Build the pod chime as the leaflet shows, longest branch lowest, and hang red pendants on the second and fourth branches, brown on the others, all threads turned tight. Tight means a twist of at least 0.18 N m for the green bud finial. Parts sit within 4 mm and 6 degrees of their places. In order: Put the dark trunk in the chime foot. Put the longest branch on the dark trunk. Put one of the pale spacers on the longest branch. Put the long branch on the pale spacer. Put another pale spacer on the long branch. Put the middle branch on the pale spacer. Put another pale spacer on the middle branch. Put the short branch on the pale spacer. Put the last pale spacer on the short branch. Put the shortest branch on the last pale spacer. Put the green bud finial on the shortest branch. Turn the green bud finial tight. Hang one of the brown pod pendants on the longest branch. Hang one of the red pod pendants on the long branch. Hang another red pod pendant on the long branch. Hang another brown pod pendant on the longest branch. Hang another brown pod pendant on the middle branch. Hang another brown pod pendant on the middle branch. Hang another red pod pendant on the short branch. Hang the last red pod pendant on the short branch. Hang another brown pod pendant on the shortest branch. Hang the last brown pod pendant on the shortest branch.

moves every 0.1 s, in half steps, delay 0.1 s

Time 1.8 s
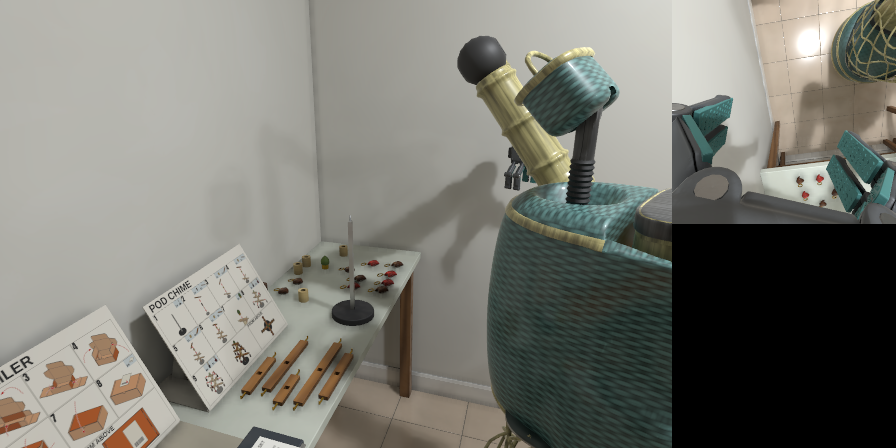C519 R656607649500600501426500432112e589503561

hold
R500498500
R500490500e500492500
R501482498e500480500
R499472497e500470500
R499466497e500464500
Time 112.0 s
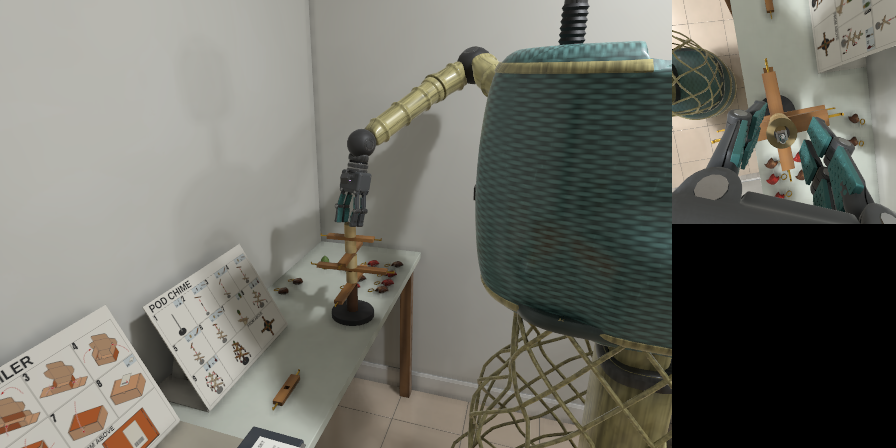C519 R505611597481597483432499573051e613506657

R467476453508492498500
R450500427513486498500
R441524406514484496500
R441544399512484495485e344482449
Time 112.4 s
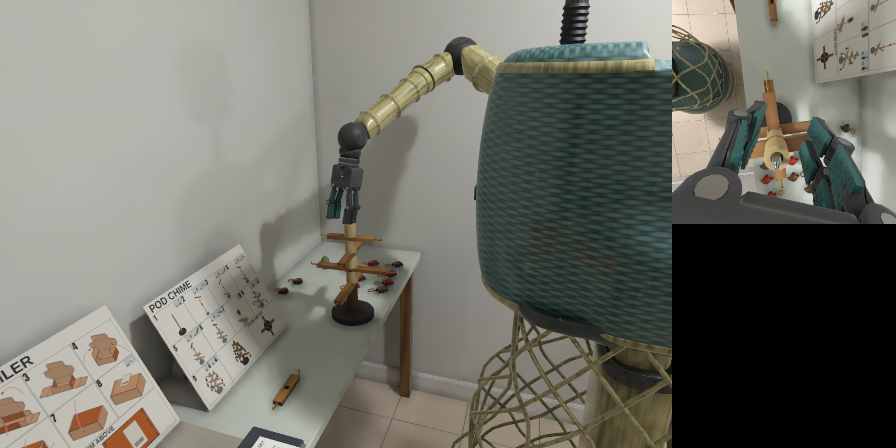C519 R496610583484598489426495567051e592498651

R447558400510484494500e346502446
R449566404507484495500
R452574408506486497500
R454578409506486497500
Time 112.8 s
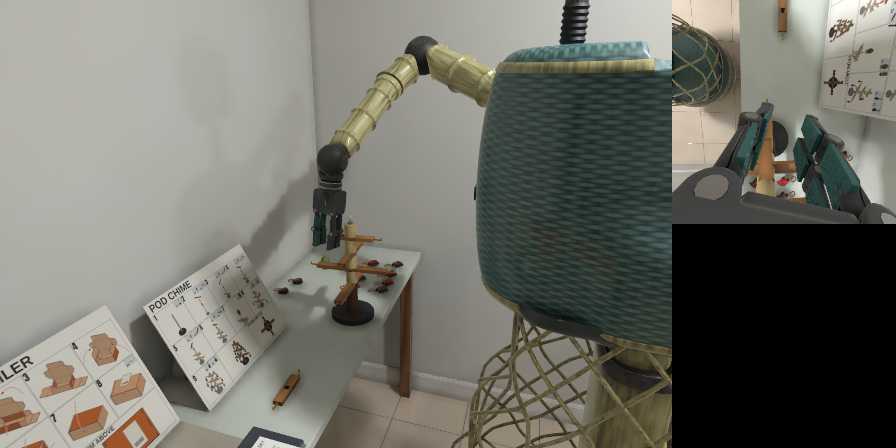C519 R485624563489599495418494558036e560500638

R456580408505486496500
R457580411504488498500
R459584414504488498500
R461584415502488497500
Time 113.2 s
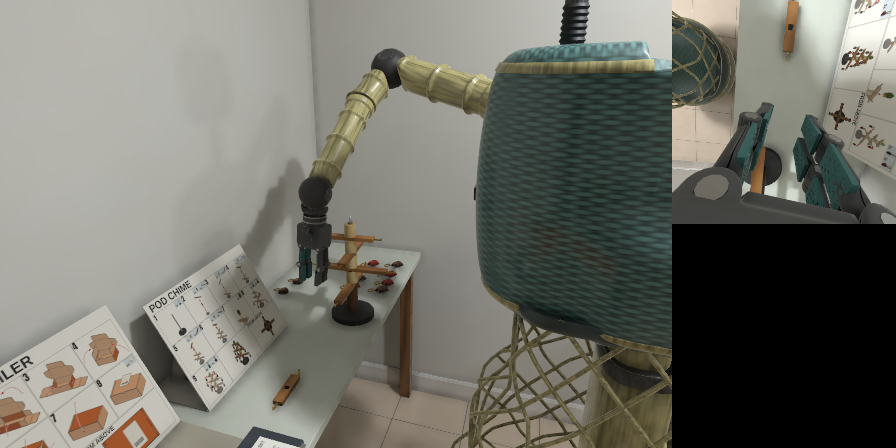C519 R476642543493600497413495549036e535510622

R462586414502488497500e414574425
R462586414502490497500
R462586414502490497500
R461584415502488497500
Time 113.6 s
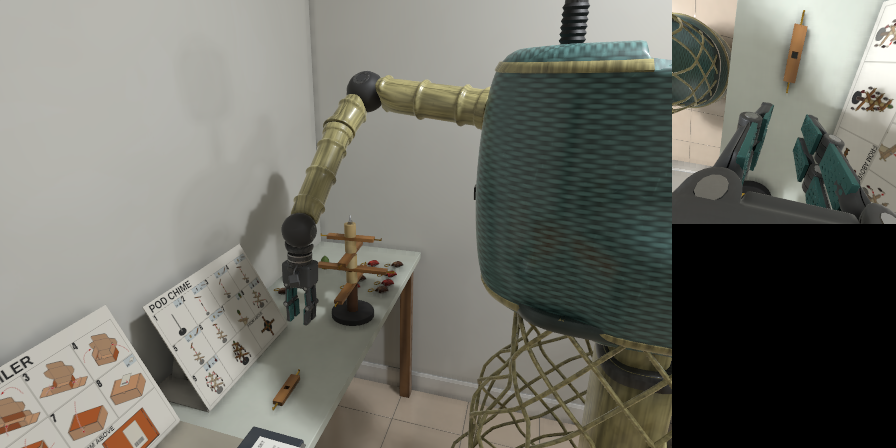C519 R467660525497600499409498542036e517526604

R465582417502490497500
R468576424501492498500
R475558439501492498500
R482540459
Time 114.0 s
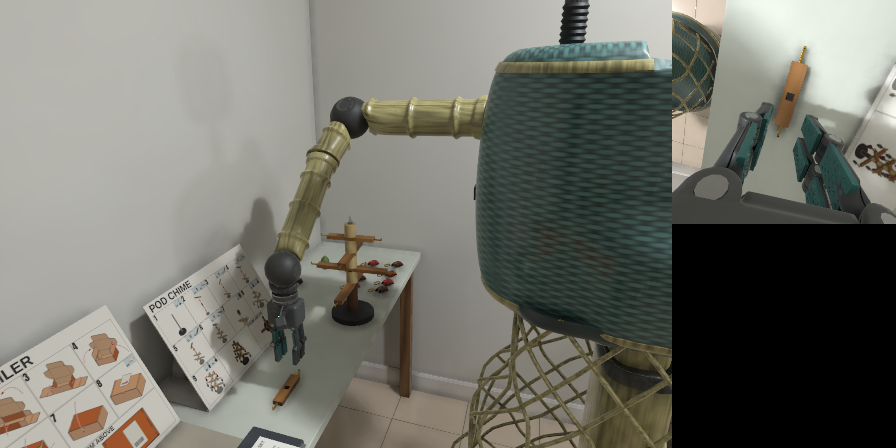C519 R461676508500600500406500535036e507541587

R490520481
R496506495
hold
hold
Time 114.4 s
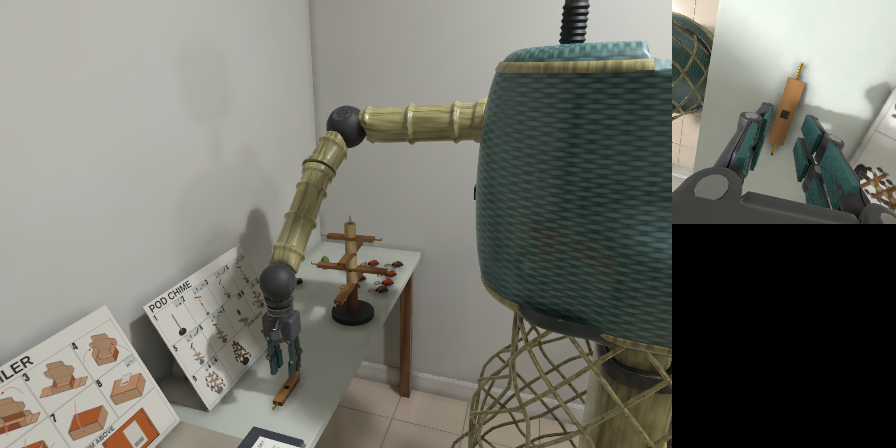C519 R459678506500600500406500534036e506543585

R502500501500498500500
hold
R499514502500500500500
R497538501
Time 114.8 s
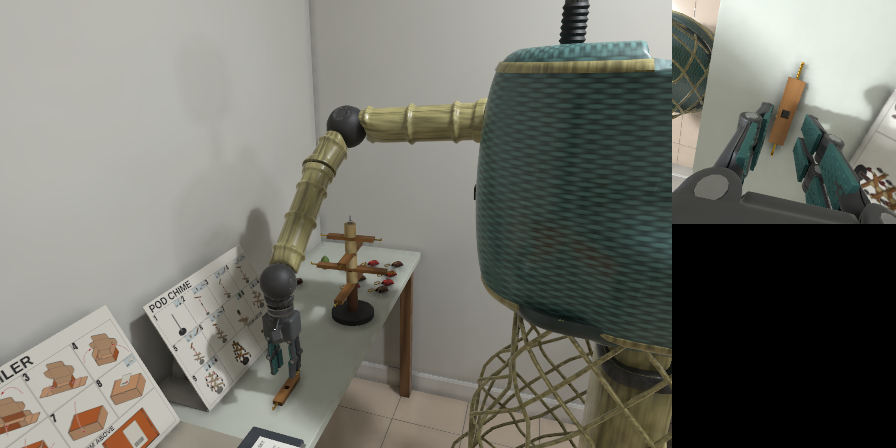C519 R459679506500600500406500534036e506544585

R498554499
R497552501500502500500
R499544502
R502536501
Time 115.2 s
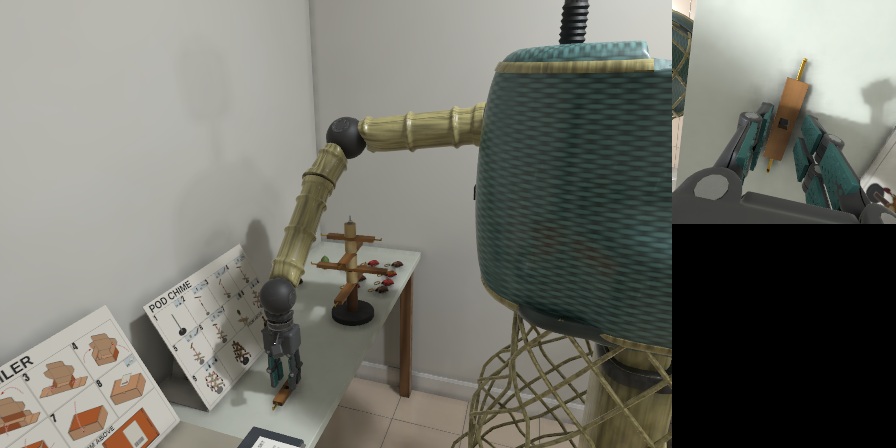C519 R459690506500600500406500535036e505552582

R503526499
hold
hold
R498498499500500500464
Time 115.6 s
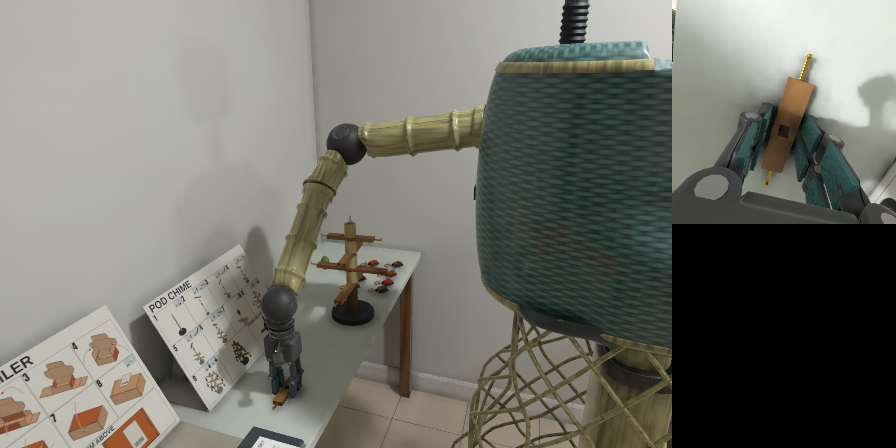C519 R459694506500600500406500535036e505555581

hold
R500500500
hold
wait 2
R500476500
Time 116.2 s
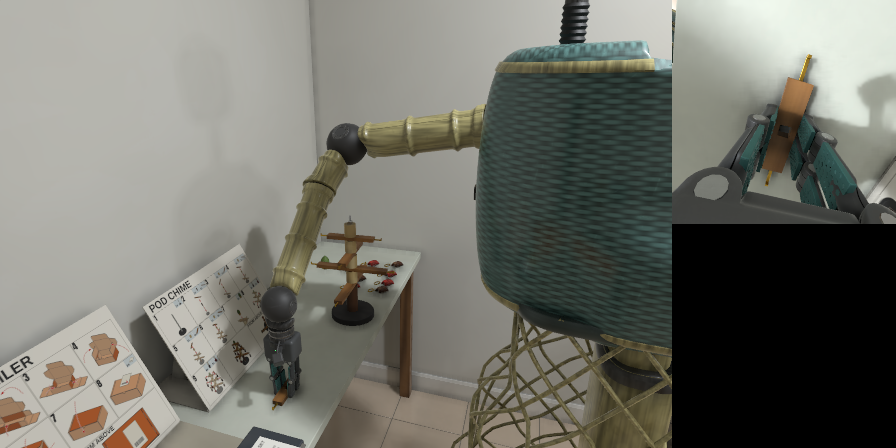C519 R459694506500600500406500535025e505555581

R502452501
R504444514
R512450528502500501500
R517442551
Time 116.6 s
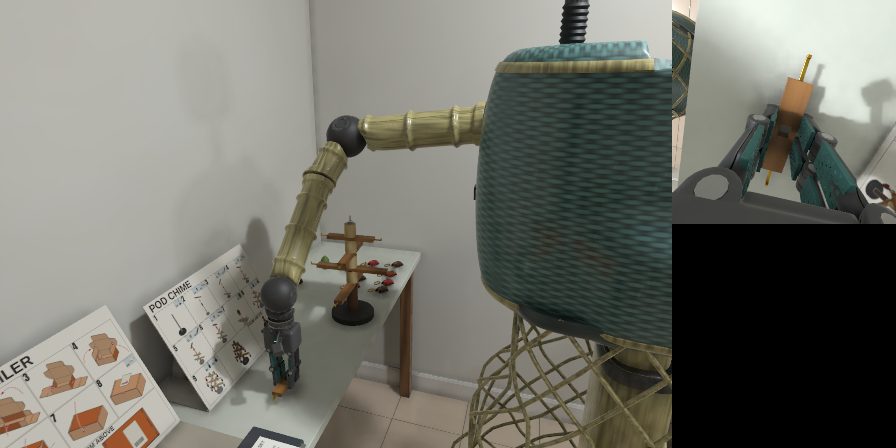C519 R460684508500600500406500535025e506546586

R524430570504498500500
R529420581505498499500
R532416585505500499500
R530414589504500500500
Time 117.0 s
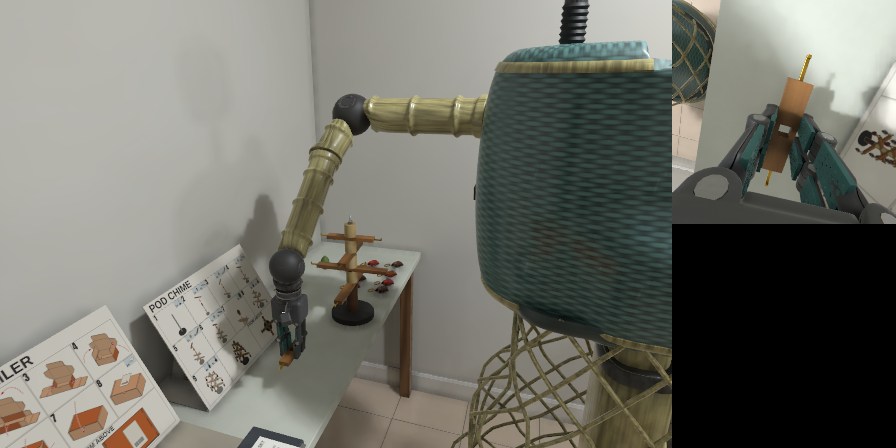C519 R465669523499600503406498534025e514529599

R530414589
R530414589503498499500
R530416589504498498500
R531416587504498498500
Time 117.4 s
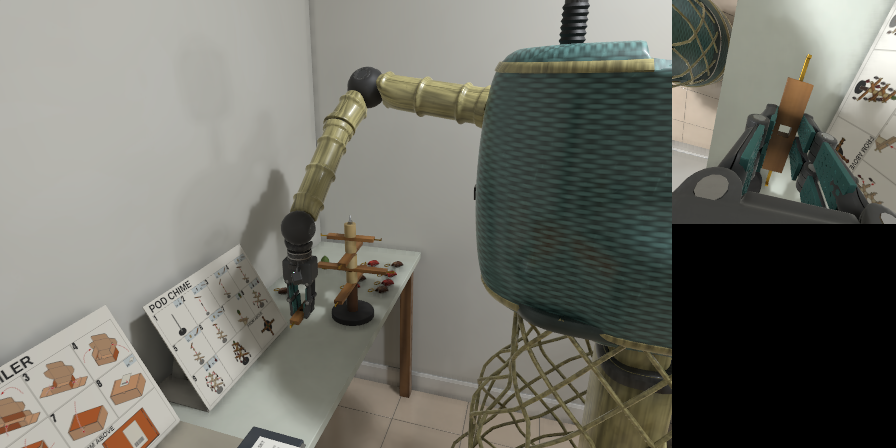C519 R471651542498600505406496533025e527513615

R531416587503498499500
R531414590
R531416590503498499500e595448564
R533418591e598454559
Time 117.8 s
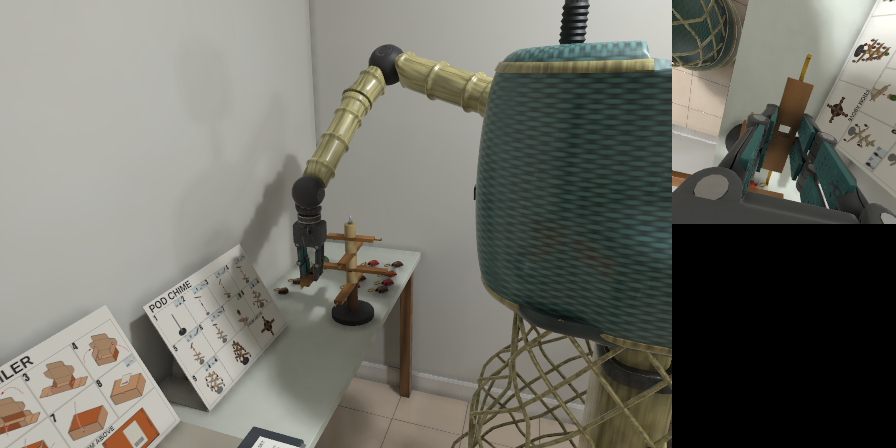C519 R478633560497600507405496532025e546500628

R533420591
R536420590498498499500
R539424592
R546432596497500498500
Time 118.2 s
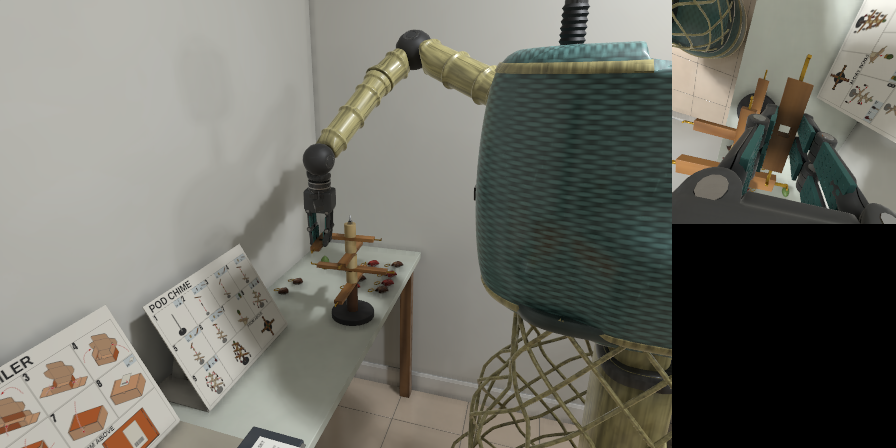C519 R486615580497600506405495530025e569492640

R550442598497502498500
R553456595495502497500
R556472588495504497500
R549488567496504495500
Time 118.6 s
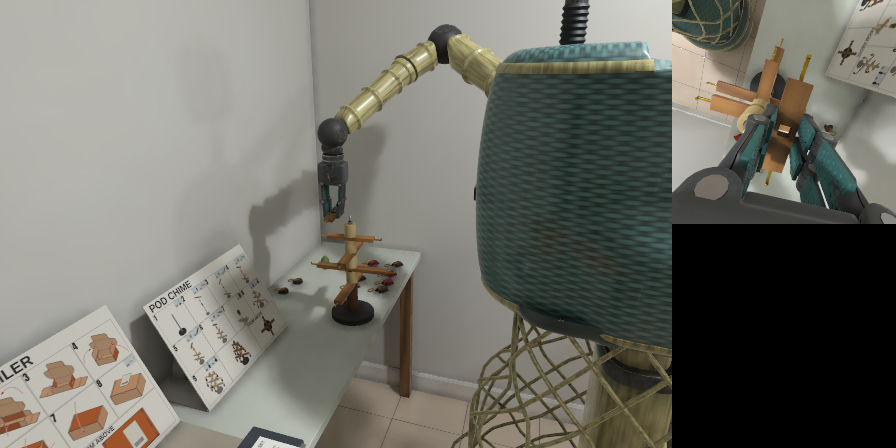C519 R497604600498600502405497532025e595492650

R536498546498502496500
R517502523499502497500
hold
hold
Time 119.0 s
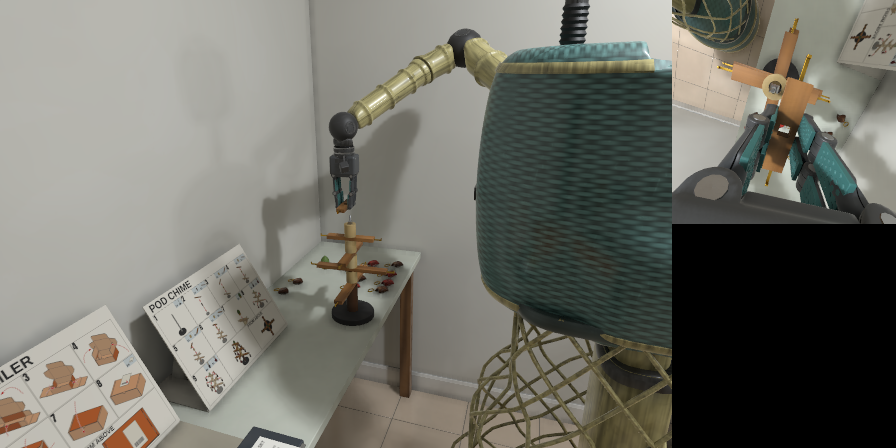C519 R503604609500600500406500534025e602494652

hold
R508502474
R514508452
R514514448
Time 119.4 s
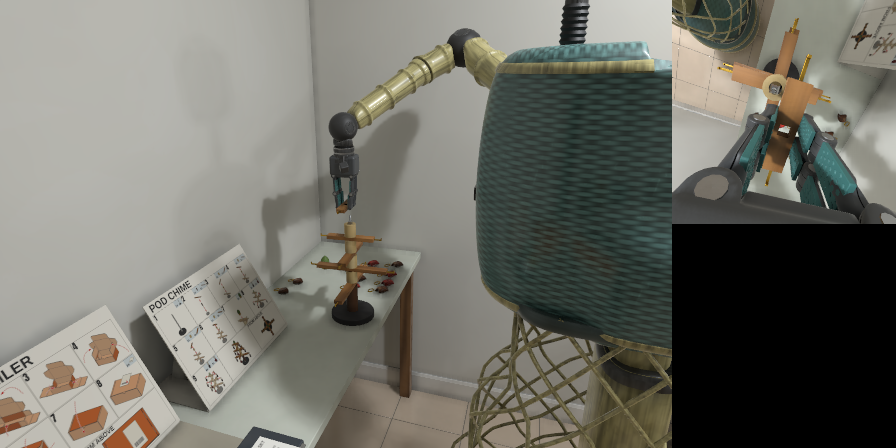C519 R504604605500600500406500534025e601493652

R511518458
R507526476
R502530492e488518505
R500530500
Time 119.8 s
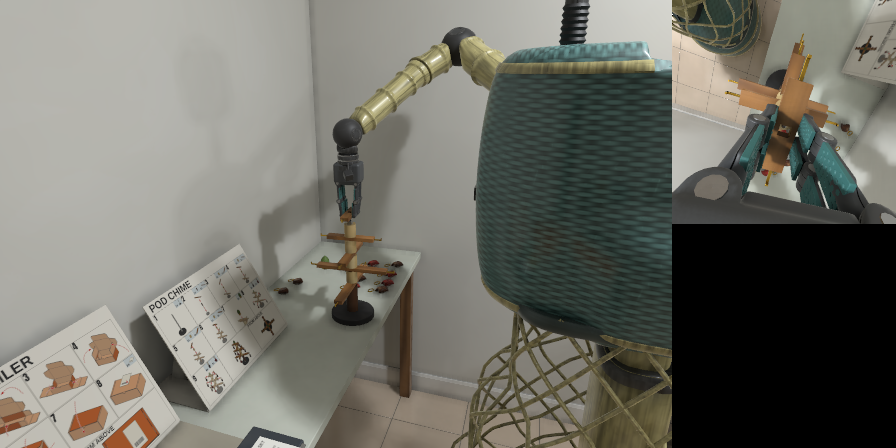C519 R506609598500600501406500534025e597495651

R500526500
R501516498
R501504498500500500514
hold
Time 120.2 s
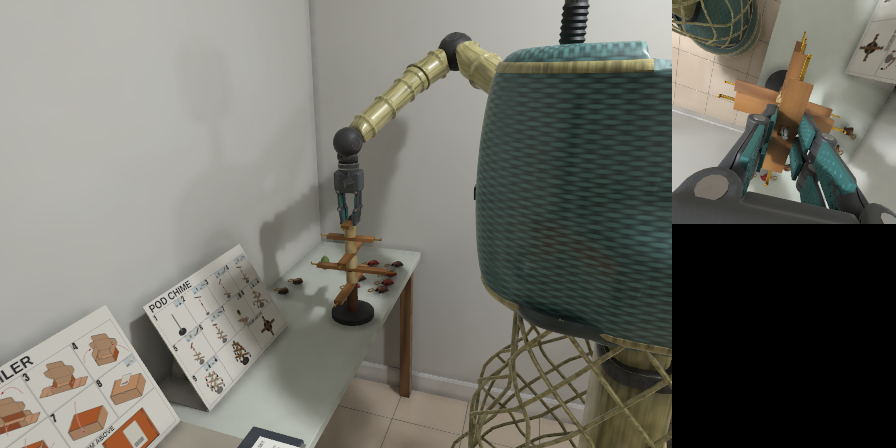C519 R506614598500600500406500534025e596497652

hold
R498500499
hold
hold
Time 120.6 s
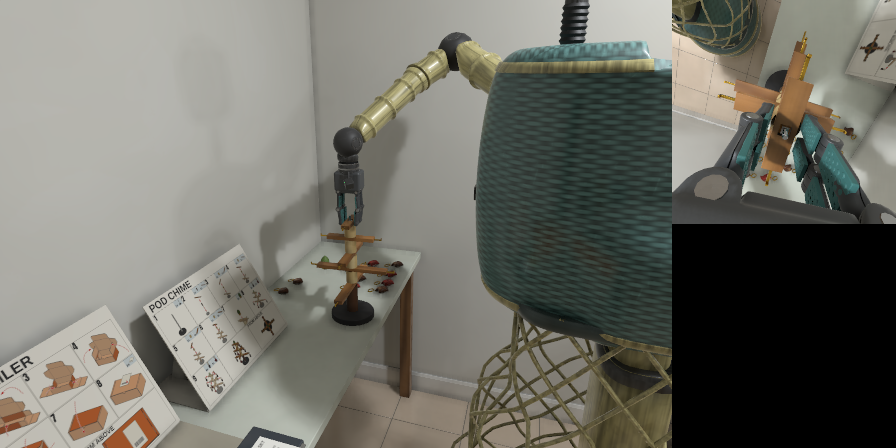C519 R506614598500600500406500534039e596497652

hold
hold
R500470500
R500442500
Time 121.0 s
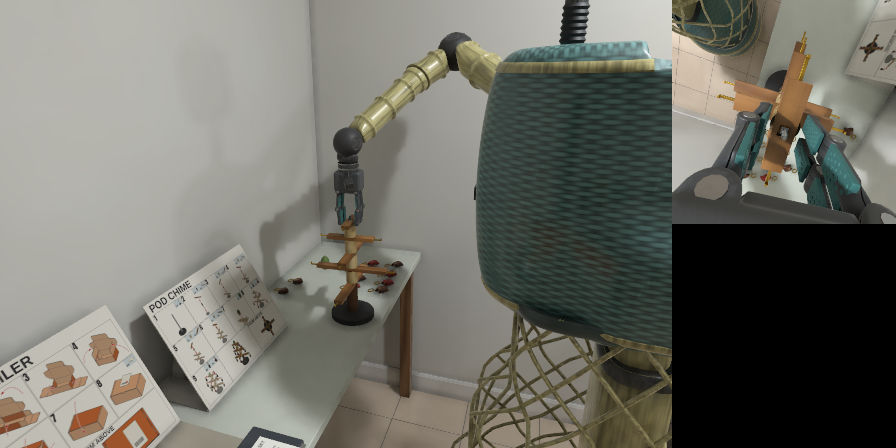C519 R506612598500600500406500534040e597496652

R499442502500498500500
R498464511499494497500
R488490537499488495500
R478510566498480492500
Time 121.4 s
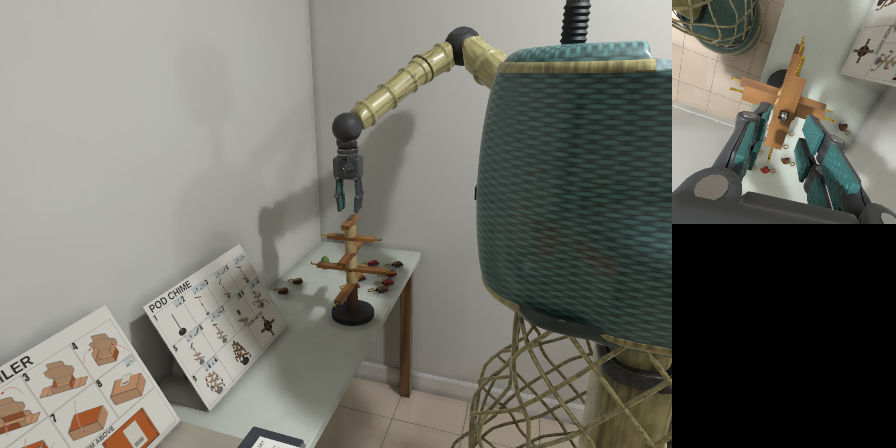C519 R505603602501600500404502529040e600493652

R469524593494470490500
R465532609494464490512
R463542612494462490500
R463546612493462492500
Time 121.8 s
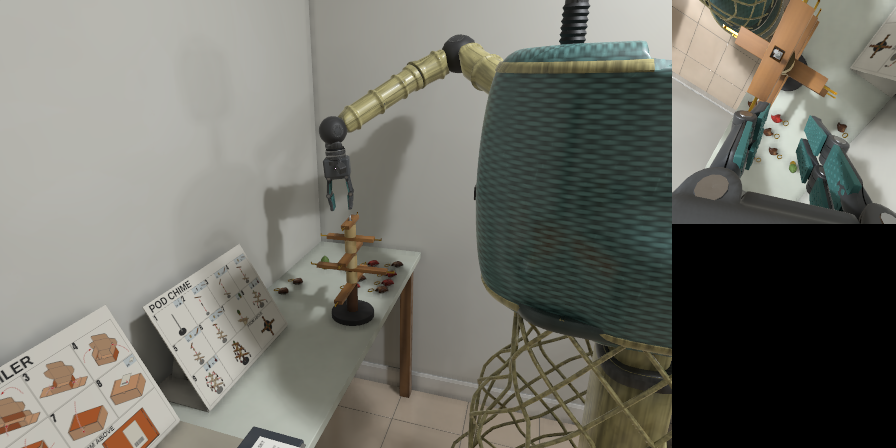C519 R498610624510599496401510505052e597500653

R463552612494462494500
R467558610495462497500
R471568606496464500500
R473576600495464504500
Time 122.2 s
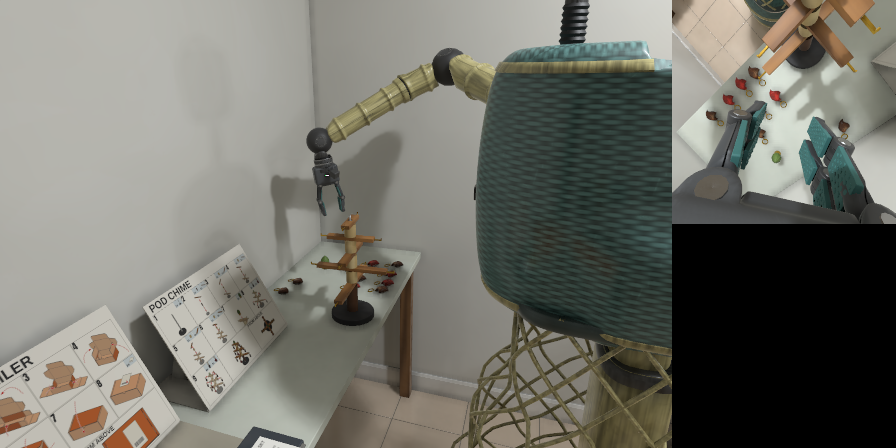C519 R491622648515599494404513477051e590511654

R476586594498466508500
R480594587500470512500
R484600581502472513500
R486602577504474514500
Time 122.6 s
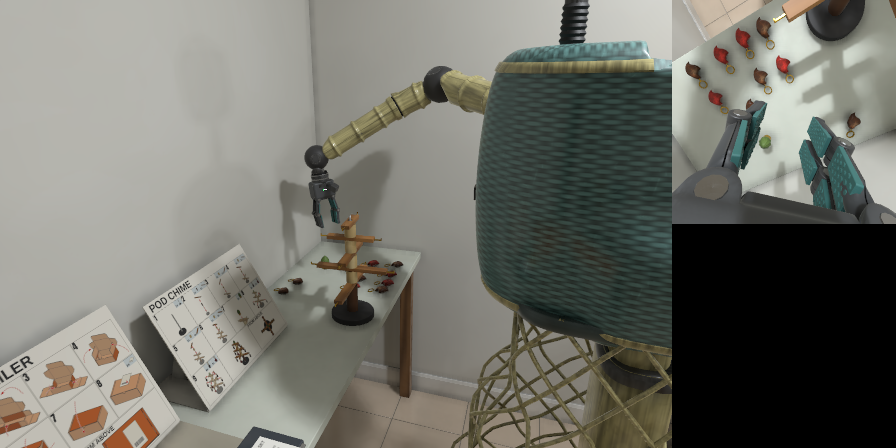C519 R487642667510599494411507455051e584525655

R486604577505476515500
R487602578505476515500
R486596577505476512500
R488588574507478508500
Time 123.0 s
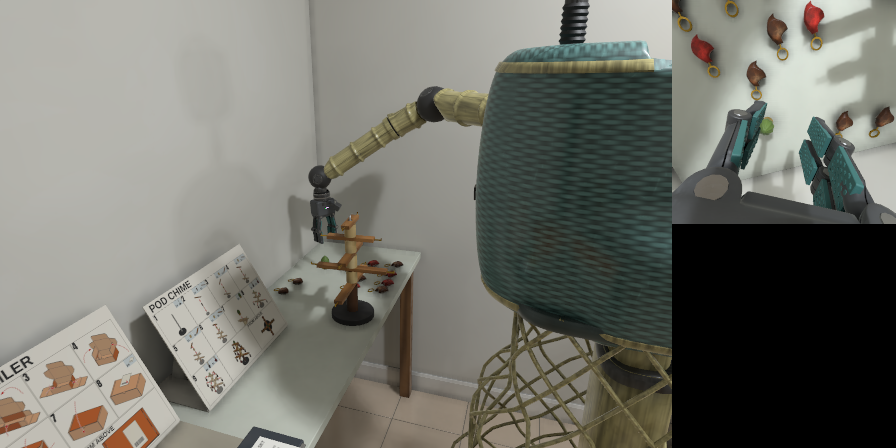C519 R484663684503600497421501439051e579541654

R488568557506484506500
R490546541504490505500
R495522520502494504500
hold
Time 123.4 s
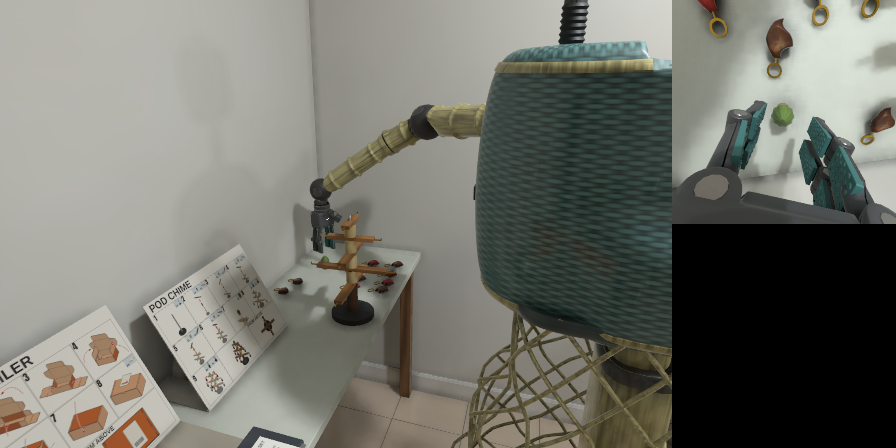C519 R482675694501600499426500432051e574552651

hold
hold
hold
hold
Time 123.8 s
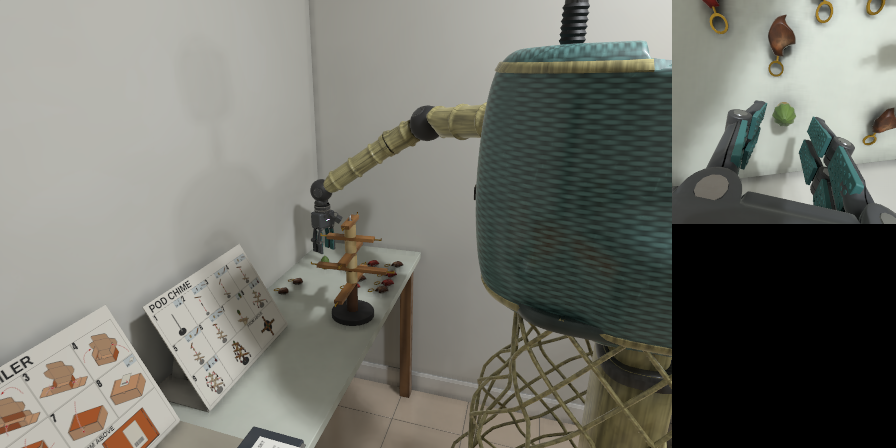C519 R482674694500600500426500432051e574552651

R498498499
hold
hold
R499498497
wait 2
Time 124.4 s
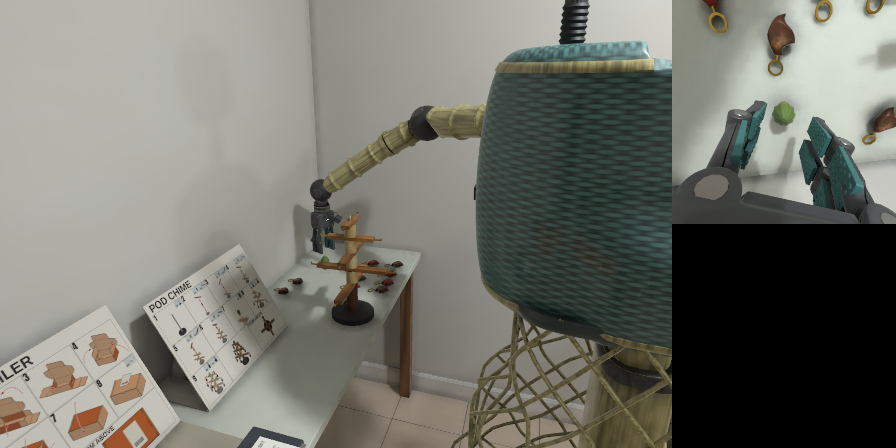C519 R482674694500600500426500432052e574552651

R500528500
R500556500502500501500
R501568498
R498558499
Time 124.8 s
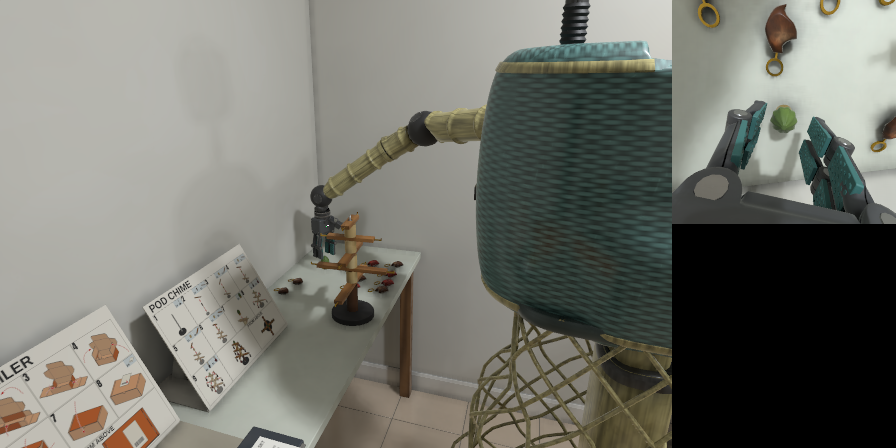C519 R482684694500600500426500432052e571558649

R501546498
R501534498
R499518497
hold
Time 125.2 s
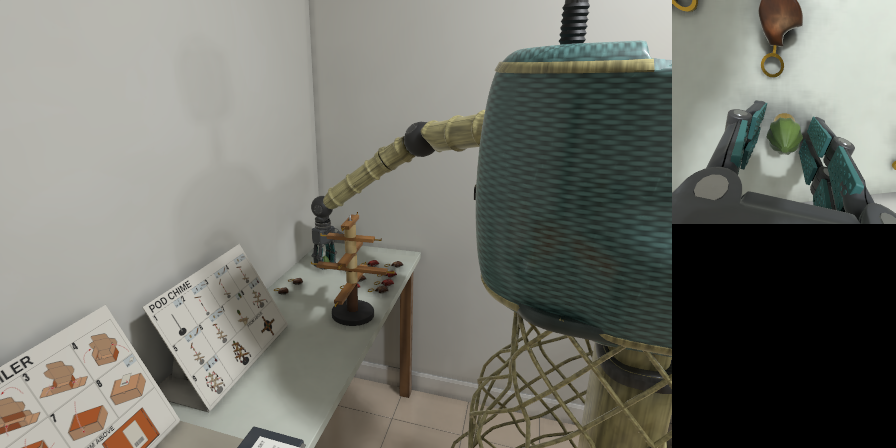C519 R482692694500600500426500432052e569565646

hold
R500498500501500498460
R500498500501500498460
R498500499500500500460
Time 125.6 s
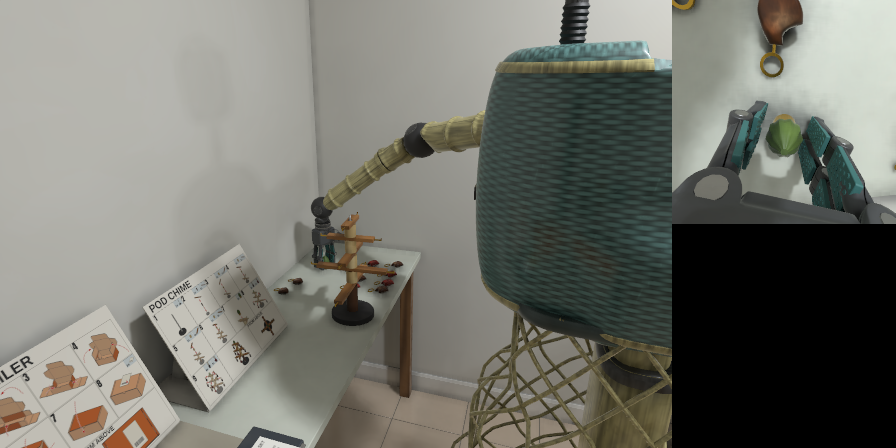C519 R482692694500600501426501432032e568565646

R500500500500500500468
hold
hold
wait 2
R501474498
